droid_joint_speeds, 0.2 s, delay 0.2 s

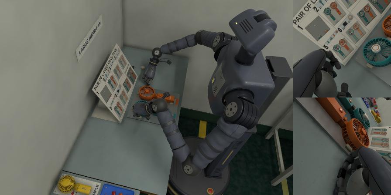R joints 16 61 -39 84 105 -51 -96, 451 -353 -4, 21 0 -98, 12 99 3, 11, tips 17 28 106, 18 63 107, 7 43 73, -10 40 65, -21 39 59. L joints 25 22 -42 119 22 -83 22, 470 43 137, 3 -2 -100, -87 50 -3, 21, tips 17 -22 107, 17 -72 108, 6 -43 74, -10 -40 66, -21 -39 60. Torso joints 750. Base. Camera 439 779 1169, 1 -64 -76, -100 -8 6

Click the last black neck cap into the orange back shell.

[0.01, 0.19, 0.04, 0.30, -0.02, -0.01, 0.26, 1.00, 0.003, 0.016, -0.006, 0.001, -0.009, -0.004, 0.000, 0.000, -0.014, 0.000, 0.000, -0.009, 0.000, 0.003, -0.009, -0.01, 0.01, 0.00, 0.01, 0.00, 0.00, 0.00, 0.78, 0.000, 0.000, 0.000, 0.000, 0.000, 0.000, 0.000, 0.000, 0.000, 0.000, 0.000, 0.000, 0.000, 0.000, 0.000, 0.000, 0.000, 0.000, 0.00]
